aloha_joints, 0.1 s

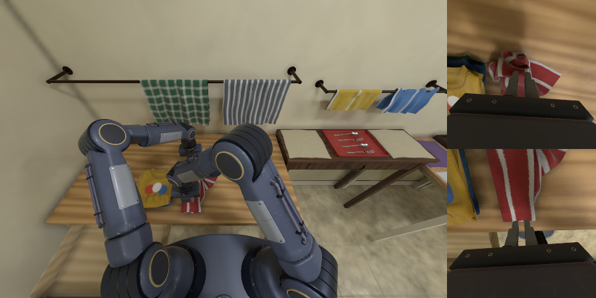R joints -54 60 -3 94 -14 43 60, 329 155 923, 0 0 -100, 6 -100 0, 11. L joints 9 53 22 83 -45 58 37, 549 168 922, 0 0 -100, 6 -100 0, 12. Torso joints 585. Base. Head 0 49. Camera 52 2 1596, 66 0 -75, 0 -100 0
[0.166, 0.924, 0.380, 1.445, -0.793, 1.008, 0.640, 0.11, -0.944, 1.051, -0.057, 1.638, -0.246, 0.747, 1.055, 0.10, 0.585, 0.000, 0.000, 0.000, 0.000, 0.851]

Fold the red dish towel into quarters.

[0.157, 0.936, 0.378, 1.443, -0.797, 1.002, 0.636, 0.27, -0.954, 1.059, -0.067, 1.640, -0.245, 0.733, 1.076, 0.27, 0.585, 0.000, 0.000, 0.000, -0.002, 0.851]
